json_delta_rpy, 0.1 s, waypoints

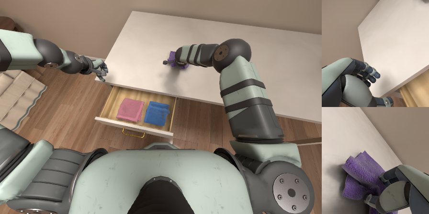R 689 -115 819, 20 -3 -98, 96 -20 20, 9, tips 13 30 104, 18 51 106, 3 51 105, -10 46 102. L 485 277 942, -1 0 -100, -100 0 1, 40, tips 13 -13 104, 18 -66 105, 4 -66 105, -10 -66 102. Base. Head 0 66. Camera 112 2 1396, 41 0 -91, 0 -100 0

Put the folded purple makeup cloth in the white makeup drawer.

{"right": {"position": {"x": -2.0, "y": -1.1, "z": -3.8}, "rotation": {"roll": 0.2, "pitch": 1.6, "yaw": 0.1}, "grip": 0.01, "thumb": {"thumb_x": 4.2, "thumb_y": 31.2, "thumb_z": -17.0}, "index": {"index_x": -1.2, "index_y": -20.3, "index_z": -8.9}, "middle": {"middle_x": 0.9, "middle_y": -9.6, "middle_z": -4.2}, "ring": {"ring_x": 0.8, "ring_y": -5.3, "ring_z": -2.3}}, "left": {"position": {"x": 0.7, "y": -0.7, "z": -0.2}, "rotation": {"roll": 0.5, "pitch": -0.1, "yaw": 0.0}, "grip": 0.51, "thumb": {"thumb_x": -0.3, "thumb_y": 0.6, "thumb_z": 0.4}, "middle": {"middle_x": 0.1, "middle_y": -0.3, "middle_z": -0.3}, "ring": {"ring_x": 0.0, "ring_y": -0.1, "ring_z": 0.0}}, "base": {"forward": -0.1, "left": -0.6, "turn_left": 0.0}}
